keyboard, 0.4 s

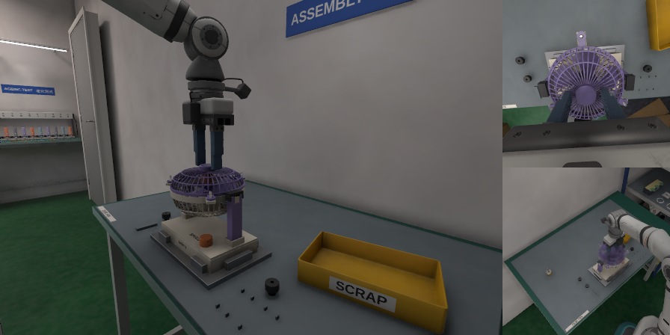R -86 85 493, -1 100 -1, 68 0 -74, 48. Base. Camera 275, 0 19 98, 100 -1 0

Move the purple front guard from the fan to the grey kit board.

> f2 x19
